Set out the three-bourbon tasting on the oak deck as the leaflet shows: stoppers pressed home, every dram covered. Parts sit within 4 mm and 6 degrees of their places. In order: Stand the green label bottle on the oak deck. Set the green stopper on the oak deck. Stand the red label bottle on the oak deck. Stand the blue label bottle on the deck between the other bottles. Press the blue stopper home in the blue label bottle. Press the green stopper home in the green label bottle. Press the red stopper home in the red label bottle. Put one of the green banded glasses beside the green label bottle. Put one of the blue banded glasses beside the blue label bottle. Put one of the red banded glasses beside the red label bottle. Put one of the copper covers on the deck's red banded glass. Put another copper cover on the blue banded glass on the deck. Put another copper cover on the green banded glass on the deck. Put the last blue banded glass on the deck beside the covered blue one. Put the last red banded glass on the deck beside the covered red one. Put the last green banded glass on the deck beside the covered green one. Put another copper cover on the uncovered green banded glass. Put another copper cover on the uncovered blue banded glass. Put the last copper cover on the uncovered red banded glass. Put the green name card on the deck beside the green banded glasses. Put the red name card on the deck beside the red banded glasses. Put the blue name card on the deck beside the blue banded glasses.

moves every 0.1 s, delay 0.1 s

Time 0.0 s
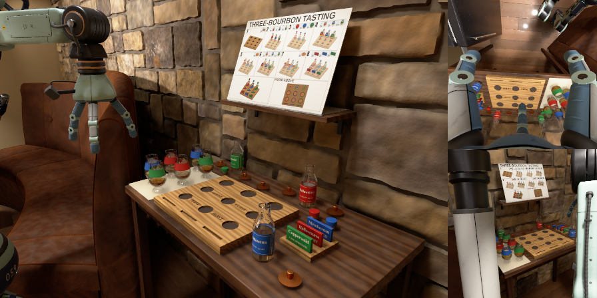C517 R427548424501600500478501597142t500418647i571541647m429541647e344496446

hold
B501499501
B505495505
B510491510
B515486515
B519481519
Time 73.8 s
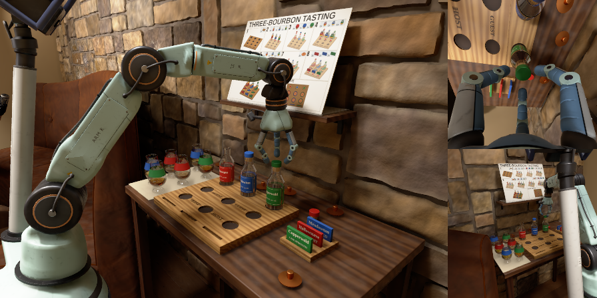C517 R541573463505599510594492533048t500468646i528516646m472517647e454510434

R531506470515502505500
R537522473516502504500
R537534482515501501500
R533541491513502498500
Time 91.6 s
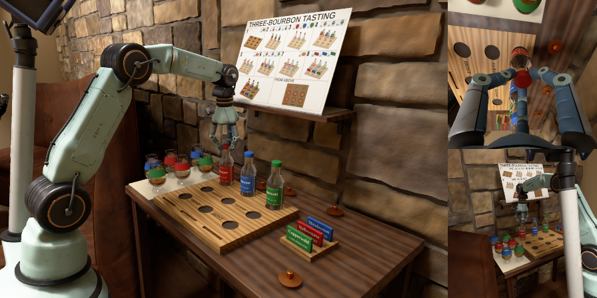C517 R502580513503600507597495525027t500478646i519511646m481510647e439507448

Rt500487500i512507500m488507499
Rt500482500i516509500m483511499
Ri513507501m486508500
Rm493505500
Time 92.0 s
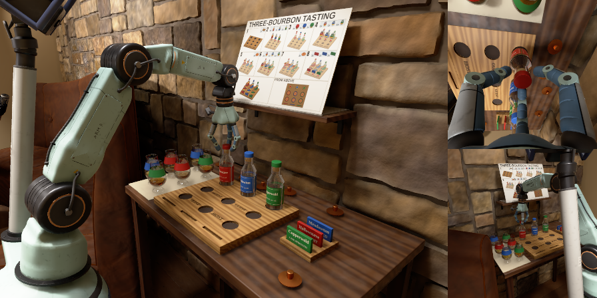C517 R502580514503600507597495525056t500464647i531518646m469518646e439507448

Rt500498500m498501500
hold
R500495500
R499488500
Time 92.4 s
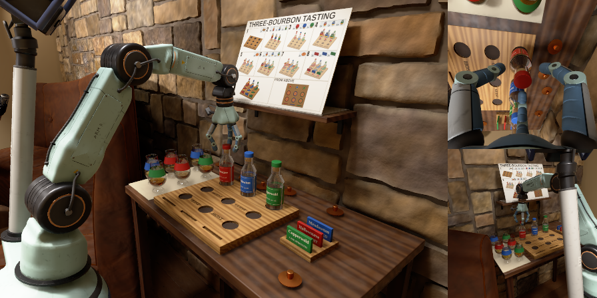C517 R502580514503600507597495525065t500459646i535520647m465520646e439507448

R494480503498500497500
R486476508495500493500
R475483517494498492500
R468494528495497493500
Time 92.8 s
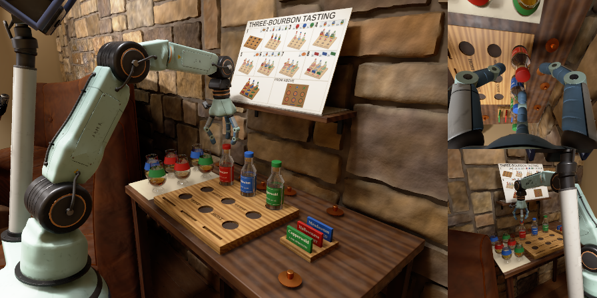C517 R498571516510599503596490526065t500459646i535520647m465520646e435505449

R468507536499495497500
R472519538504494503500
R478527535507494507500
R484530532508494508500
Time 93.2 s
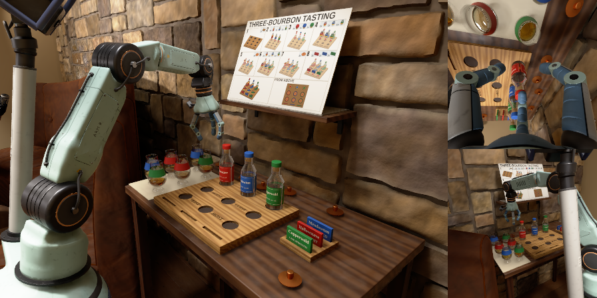C517 R485576531511599504594488533065t500459646i535520647m465520646e434508456

R490527524507495507500
R495520513504497504500
R499511505502499502500
R500504502
